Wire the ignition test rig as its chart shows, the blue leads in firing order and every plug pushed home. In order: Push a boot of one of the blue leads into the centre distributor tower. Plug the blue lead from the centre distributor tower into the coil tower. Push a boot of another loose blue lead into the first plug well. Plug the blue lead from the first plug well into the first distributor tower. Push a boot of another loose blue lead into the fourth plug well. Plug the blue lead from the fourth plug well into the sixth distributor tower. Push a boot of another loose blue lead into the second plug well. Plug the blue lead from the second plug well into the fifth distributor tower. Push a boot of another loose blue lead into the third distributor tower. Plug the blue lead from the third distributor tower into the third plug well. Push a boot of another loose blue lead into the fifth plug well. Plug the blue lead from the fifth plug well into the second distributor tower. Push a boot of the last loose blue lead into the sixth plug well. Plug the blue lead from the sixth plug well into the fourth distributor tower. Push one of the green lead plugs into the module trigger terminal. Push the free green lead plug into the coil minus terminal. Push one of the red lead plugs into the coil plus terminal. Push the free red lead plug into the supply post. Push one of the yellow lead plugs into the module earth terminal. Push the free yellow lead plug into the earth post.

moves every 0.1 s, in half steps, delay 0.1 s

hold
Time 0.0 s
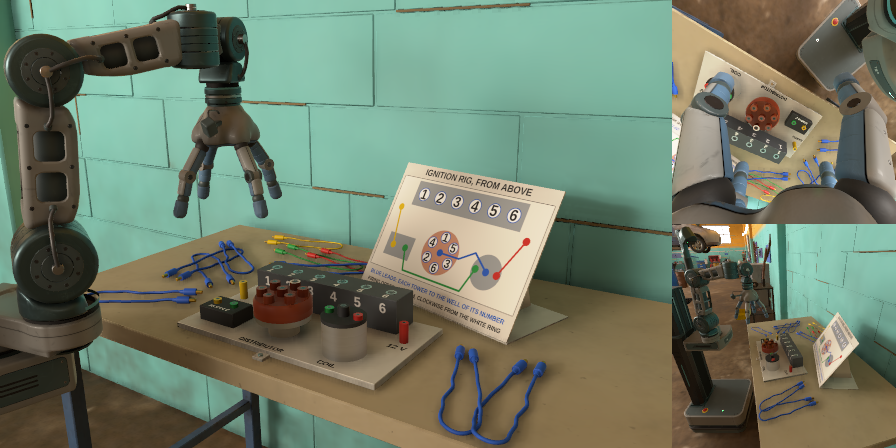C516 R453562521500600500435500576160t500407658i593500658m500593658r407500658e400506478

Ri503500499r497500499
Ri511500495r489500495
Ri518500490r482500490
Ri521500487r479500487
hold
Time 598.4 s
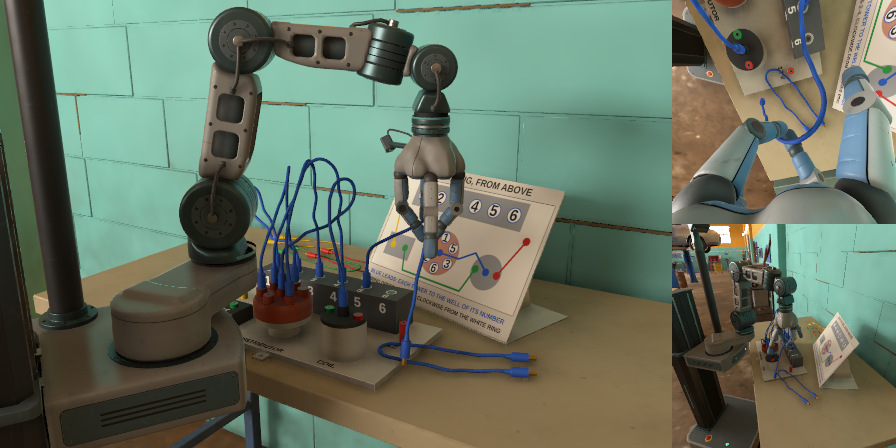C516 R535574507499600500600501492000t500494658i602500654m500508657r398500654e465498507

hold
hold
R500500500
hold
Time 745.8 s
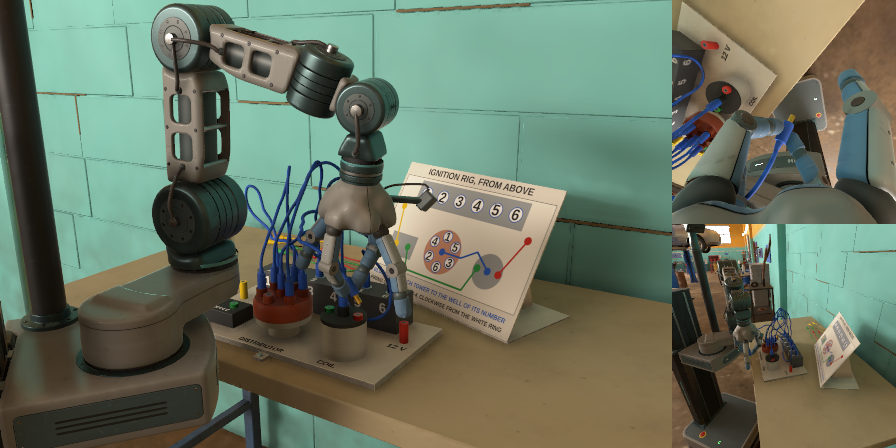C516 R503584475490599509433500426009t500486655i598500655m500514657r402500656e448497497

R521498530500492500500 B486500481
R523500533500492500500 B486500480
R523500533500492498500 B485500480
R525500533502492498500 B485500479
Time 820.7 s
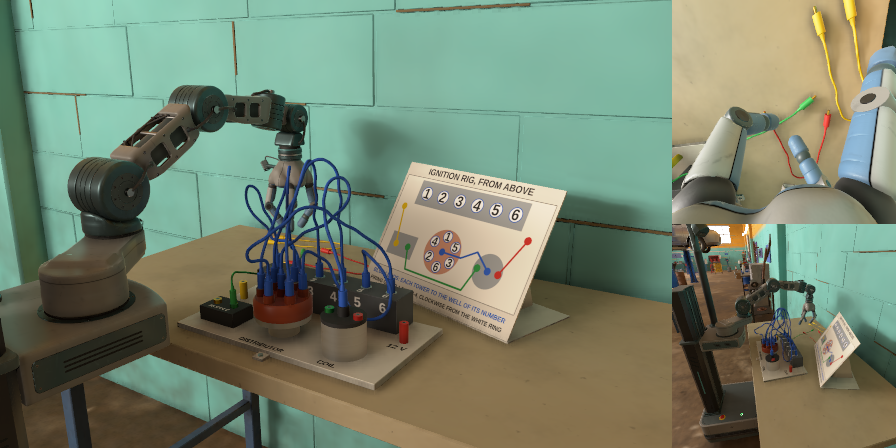C516 R471610654499600499600501501025t500478657i624500638m500522658r376500638e430536598

R517512512
R510506505
hold
R500500500
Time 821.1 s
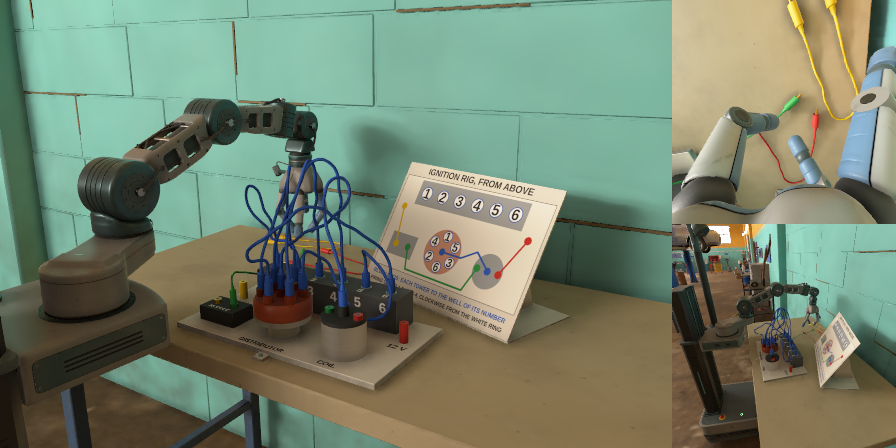C516 R475613656500600500600500499025t500478657i624500638m500522658r376500638e433538599

hold
hold
R499512506
R499526512e501528510
R498544520
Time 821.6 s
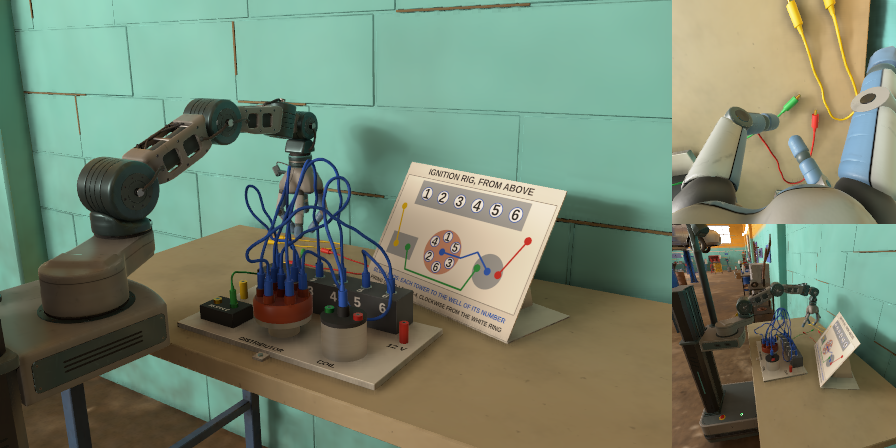C516 R474615657500600500600500499025t500478657i624500638m500522658r376500638e433541599

R497556524
R498556520
R501548512
R499534506
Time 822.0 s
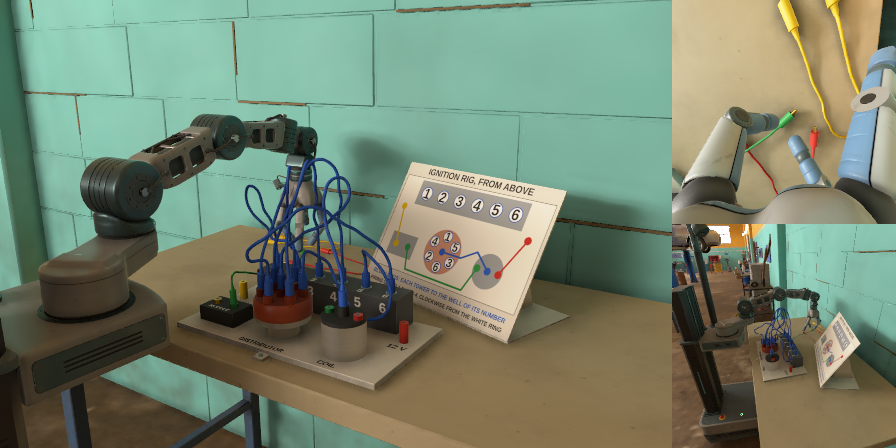C516 R474626661499600500600501499025t500478657i624500638m500522658r376500638e435549602

R500522502
R500512500
hold
hold
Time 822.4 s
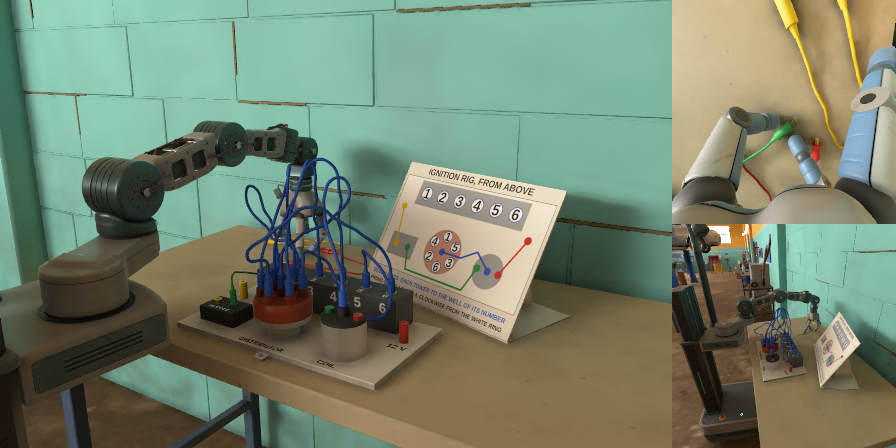C516 R474630662500600500600500499025t500478657i624500638m500522657r376500638e435551603

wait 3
R500504500t500504500m500496500
hold
Rt500504500m500496500
Rt500504500m500496500
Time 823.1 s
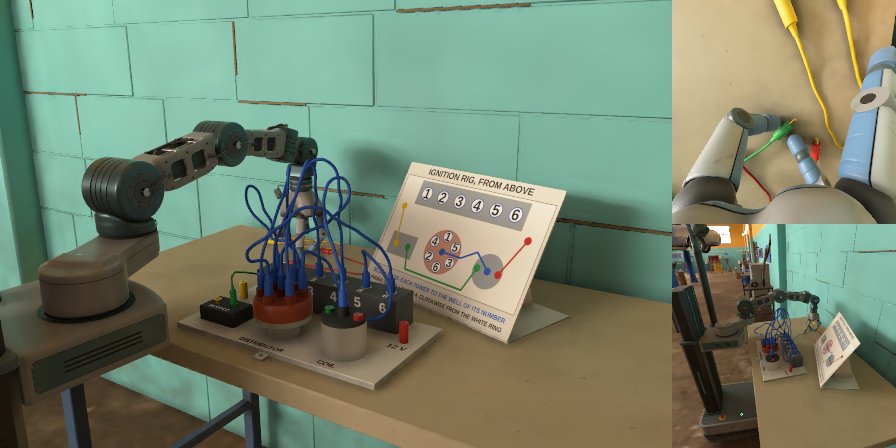C516 R474630662500600500600500499018t500481657i624500638m500519657r376500638e435551603

Rt500504500m500496500
Rt500504500m500496500
Rt500504500m500496500
Rt500502500m500498500
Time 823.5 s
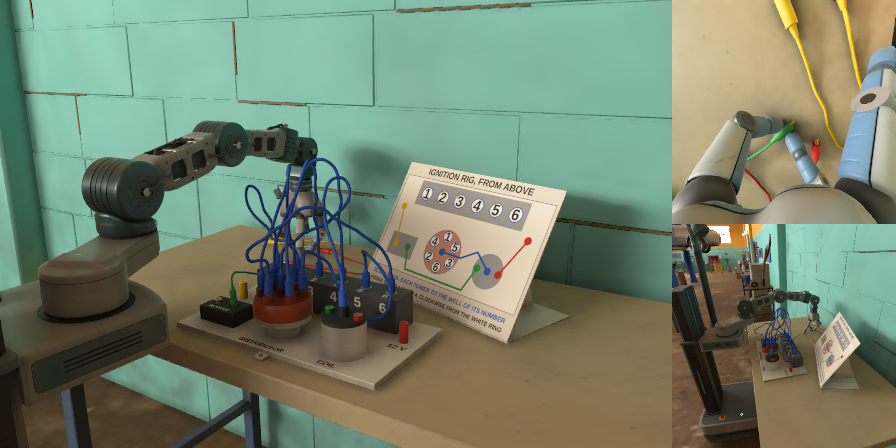C516 R474630662500600500600500499010t500486657i624500638m500515657r376500638e435551603

Rt500502499m500496498r501500500
Rt500504497i496500504m500493496r504500504
Ri493500506r507500506
Rt500505498i493500506m500493497
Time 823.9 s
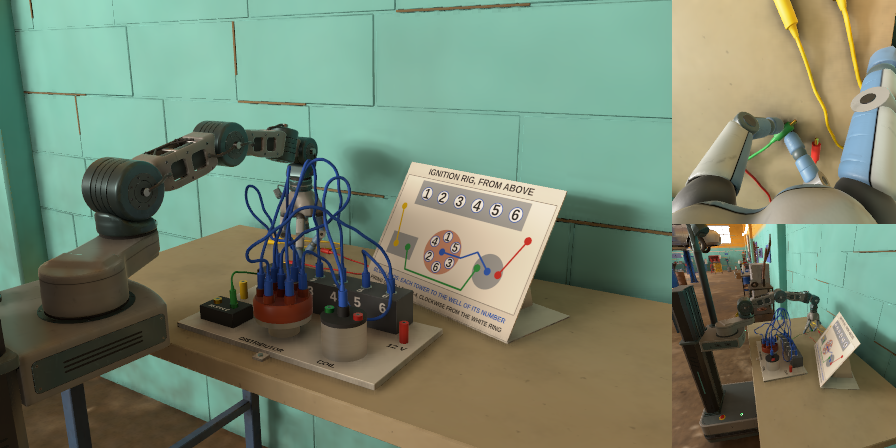C516 R474630662500600500600500499008t500486657i622500640m500514657r378500640e435551603

Ri493500506r507500505
Ri493500505r507500505
Ri494500504r507500505
Ri496500503r507500505
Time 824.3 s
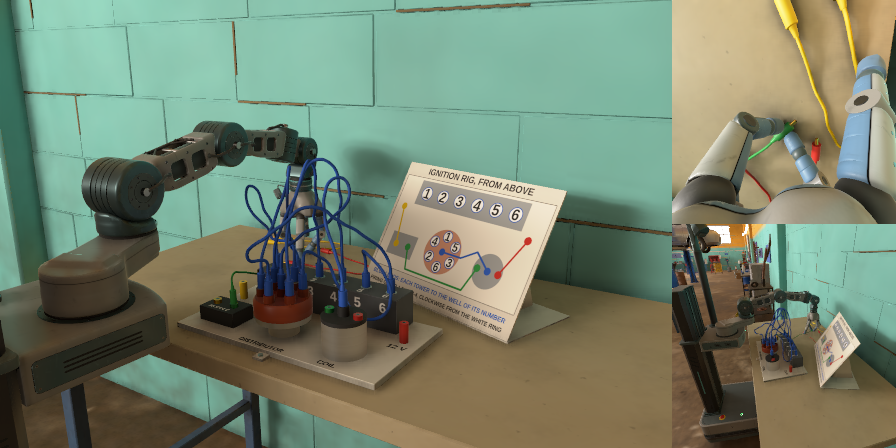C516 R474630662500600500600500499008t500487657i614500647m500514657r386500646e435551603

Ri495500503r507500505
R500502498i495500503r506500504
R500496498i497500502
R500486498i496500502r501500501
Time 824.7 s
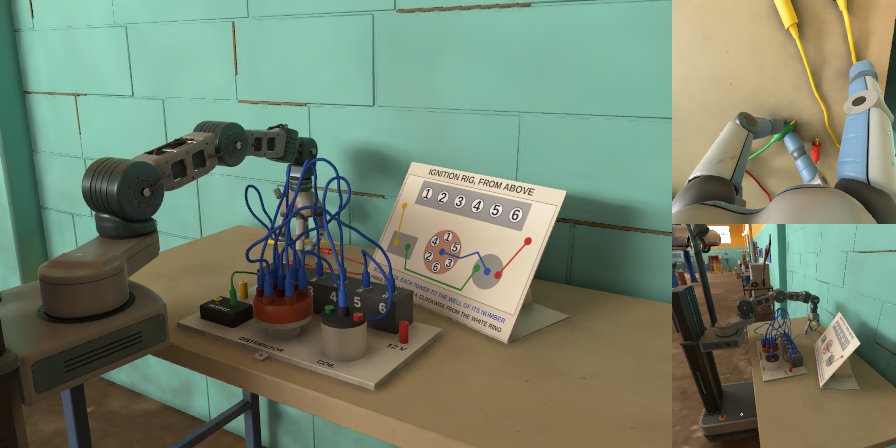C516 R474630662500600500600500499008t500487657i608500651m500514657r394500652e435550603

R498472498
R494458495
R487440489i497500502r496500497
R478426480500498500500r495500496
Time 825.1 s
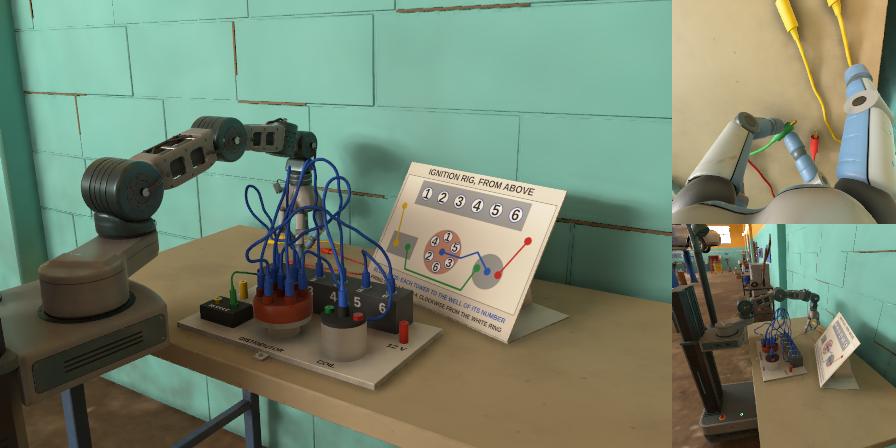C516 R473623661500600500600500499008t500487657i605500652m500514657r394500652e433544601

R463420468498494500500
R448422456498490500500i499500500r501500501e437424467
R435426447498488500500i500500499r506500503
R426430440498486500500
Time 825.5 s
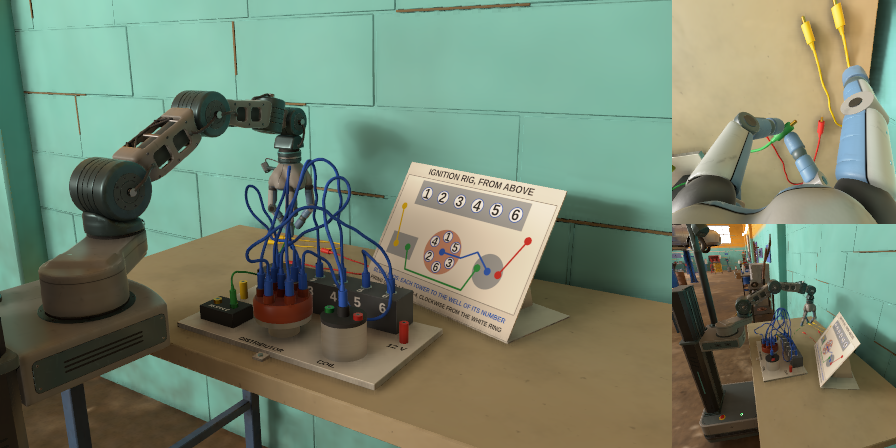C516 R465607653500600501600500504008t500487657i602500654m500514657r390500650e421528594

R424438436498482500500i499500500r501500500
R423446432498480500500i500500501r503500502
R421458425498478502500
R420468419498476502500
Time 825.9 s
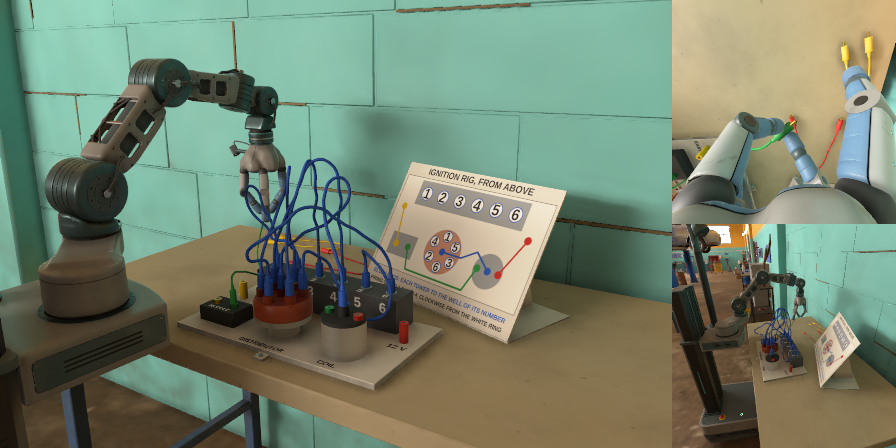C516 R448594640501600501598499517008t500487657i603500653m500514657r395500652e404512581

R422482415498472500500
R423494411496470500500i502500499r500500499
R427502408496470502500
R433510407498472502500
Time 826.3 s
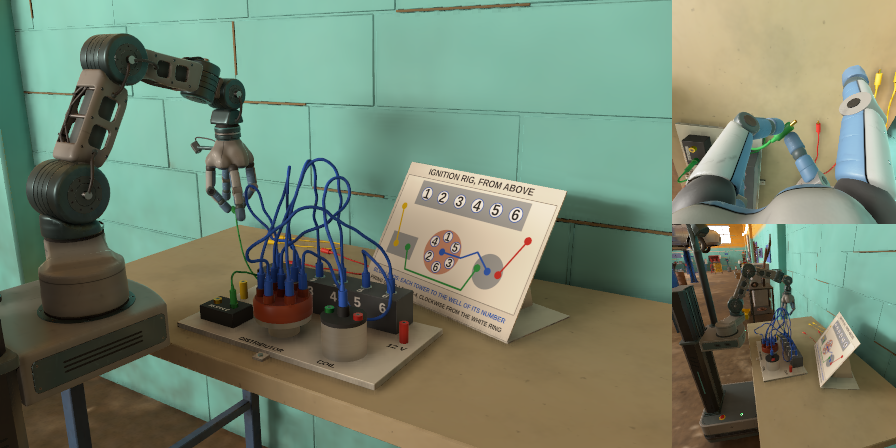C516 R432591622501600501593499537008t500487657i603500654m500514657r398500654e388502565

R450520404498472500500i503500498r501500500
R470530404496474500500
R492540409496476502500
R509546414498480502500
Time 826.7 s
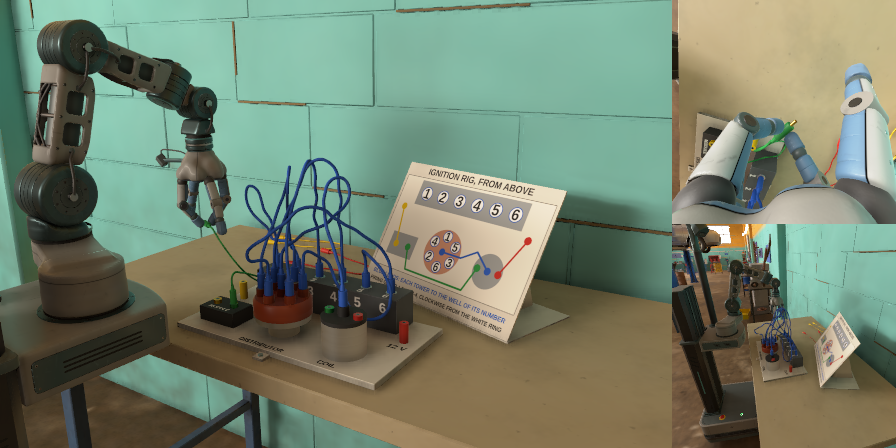C516 R423595604501600501585499553008t500487657i606500652m500514657r398500653e380499555

R524548422500484502500i499500500m500492496
R533544433500488502500e512506497
R543538450500492502500i498500501
R550532463502494502500i496500502
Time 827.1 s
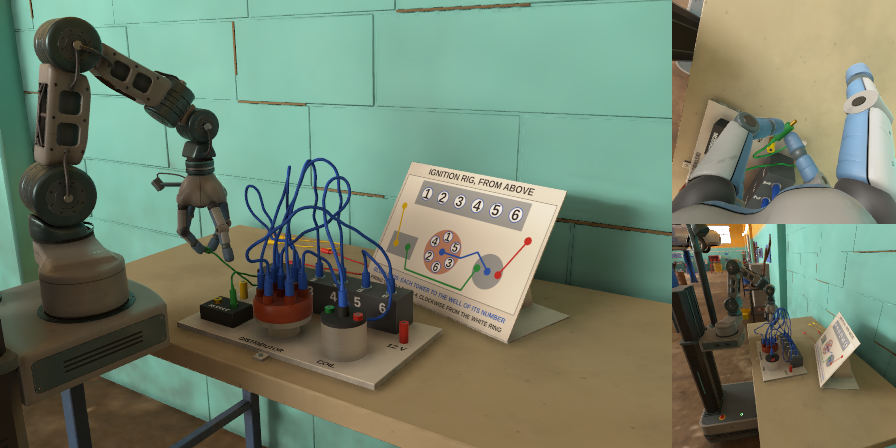C516 R428606586499600501577500564008t500487657i605500652m500514657r398500653e382499552

R557528476504498502500
R556524484504500502500
R554520486504500502500
R554522488504500502500
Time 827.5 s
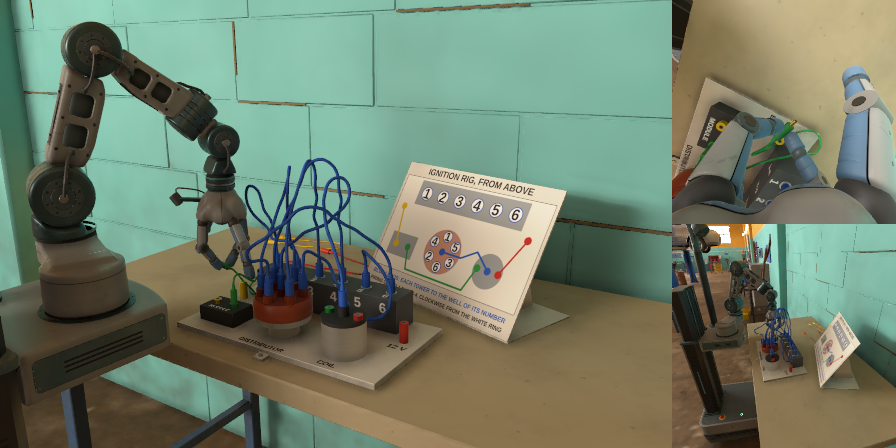C516 R439611581497600504576500565008t500487657i602500653m500514657r399500653e393501554

R539524490
R521522494
R506514499
hold
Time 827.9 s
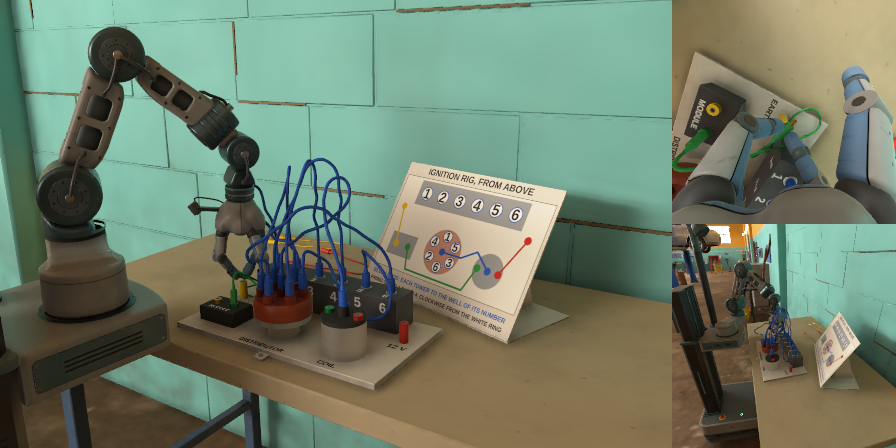C516 R446616579495600505576500565008t500487657i602500654m500514657r399500653e400503556

hold
hold
hold
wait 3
R500504500t500504498i501500500m500494497r499500500
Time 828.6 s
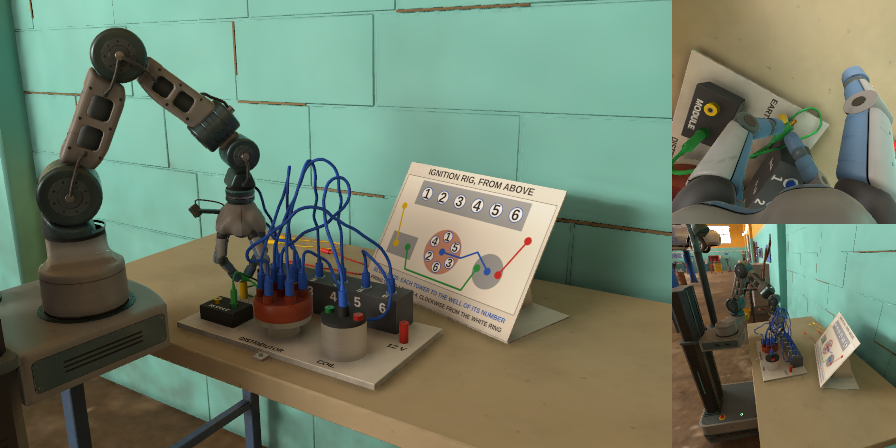C516 R446616580496600505576500565008t500487657i602500654m500514657r399500653e400503556

R500508500t500503499i503500499m500495498r497500499
R500510500502500502500t500502499i505500497m500496498r494500497
R500508500500500500500i507500496m500497498r493500496
R500506502489500491500t500501499i508500495m500498499r492500495
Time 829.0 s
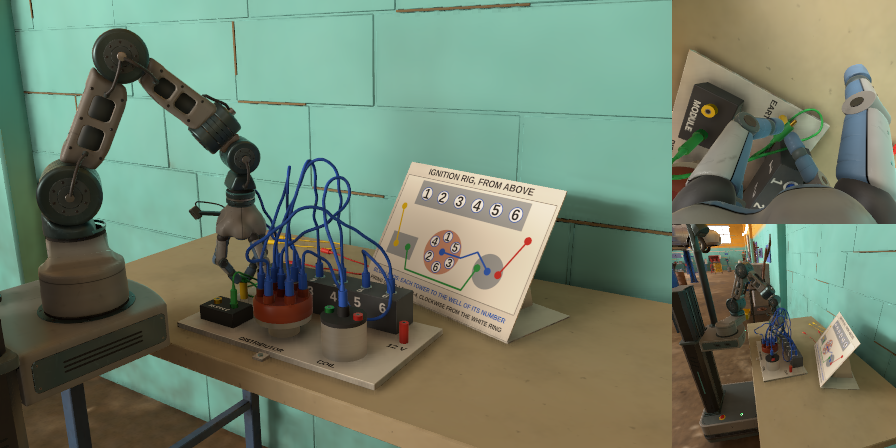C516 R446618580495600505576500565008t500487657i606500651m500514657r394500651e401503556

R498506504482500484500i508500495r492500495
R498502502494500495500i507500495r493500495
R500500496513500511500t500501500i505500496r494500496
R505502494515500512500i504500496m500498499r495500497
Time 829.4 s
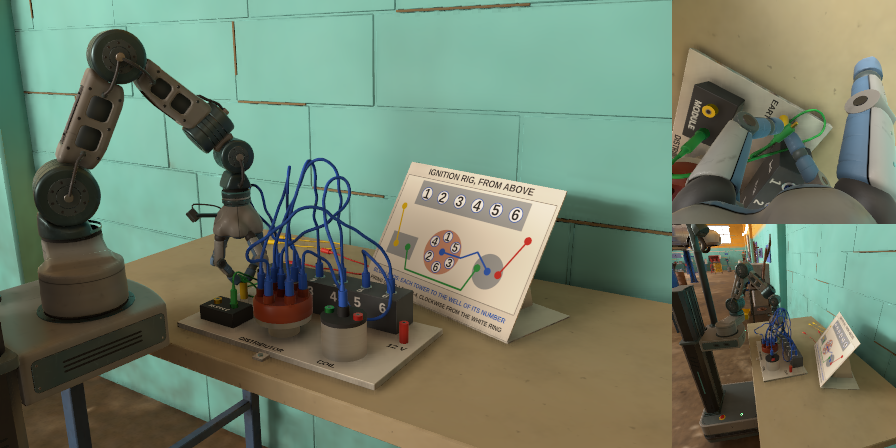C516 R446618580499600501576500565010t500486657i614500646m500515657r386500646e399503558

Ri503500497
R500500502i503500498r498500498
Rr498500498
Rt500503499i502500499m500496499r497500497
